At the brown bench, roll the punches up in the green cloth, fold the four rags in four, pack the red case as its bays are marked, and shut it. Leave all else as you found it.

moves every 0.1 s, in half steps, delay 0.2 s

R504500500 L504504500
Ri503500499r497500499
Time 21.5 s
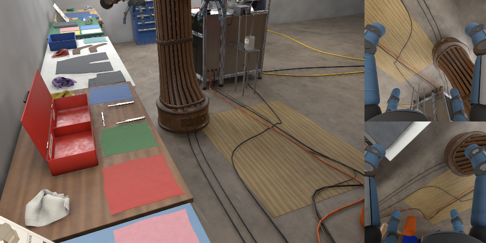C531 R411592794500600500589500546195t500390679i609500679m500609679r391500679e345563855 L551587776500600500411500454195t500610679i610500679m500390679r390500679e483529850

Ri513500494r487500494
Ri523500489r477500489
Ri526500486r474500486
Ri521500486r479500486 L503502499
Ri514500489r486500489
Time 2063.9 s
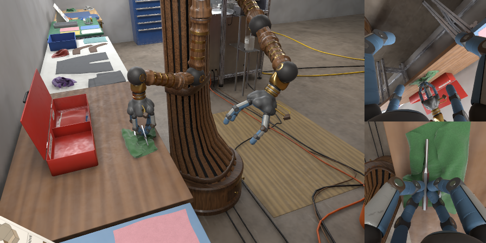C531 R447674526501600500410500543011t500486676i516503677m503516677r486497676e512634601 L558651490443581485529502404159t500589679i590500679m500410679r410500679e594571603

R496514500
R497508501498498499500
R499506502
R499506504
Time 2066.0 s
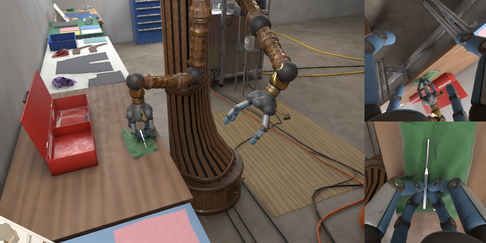C531 R445680527500600500408500540010t500486676i516504676m503515676r486496676e512634603 L558651490443581485529502404159t500589679i590500679m500410679r410500679e594571603

Rt500490503i510498503m498510503r489503503
Rt500496501i505500501r494500501
R499500504m500502500r498500500
hold
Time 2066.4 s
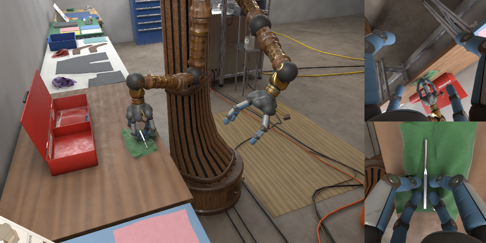C531 R445680527500600500408500540031t500474679i525500679m500525679r475500679e512634603 L558651490443581485529502404159t500589679i590500679m500410679r410500679e594571603

hold
hold
R499490502t500499500i501500500m500501500r499500500
R499480502t500498500i502500500m500502500r498500500
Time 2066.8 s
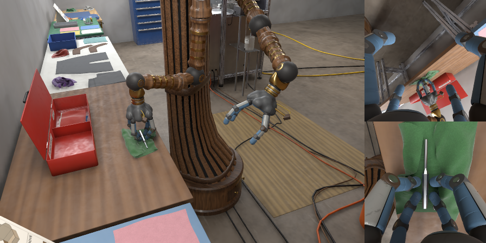C531 R445681527500600500408500540032t500474679i526500679m500526679r474500679e512634603 L558651490443581485529502404159t500589679i590500679m500410679r410500679e594571603

R499476502
R499478502t500498500i502500500m500503500r498500500
R501478503500496500500t500496500i504500500m500504500r496500500
R500476504500492500500t500498500i503500500m500503500r497500500
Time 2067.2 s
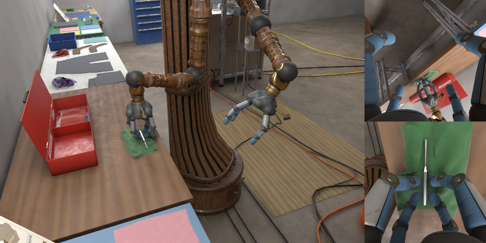C531 R444677527500600500408500540035t500472679i528500679m500527679r473500679e512634602 L558651490443581485529502404159t500589679i590500679m500410679r410500679e594571603

R499476502500492500500t500495500i506500500m500506500r494500500
R499478502500492500500t500496500
R499486502
R499494502500498500500
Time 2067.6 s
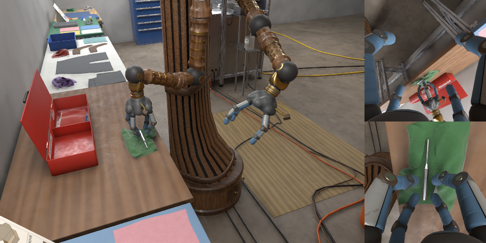C531 R445672527500600500407500536045t500468679i532500679m500532679r468500679e512634601 L558651490443581485529502404159t500589679i590500679m500410679r410500679e594571603

hold
hold
R495498507502486501500t500498500i502500500m500502500r498500500
R492498510502470501500t500497500r497500500
R492498510502464501500i503500500m500503500
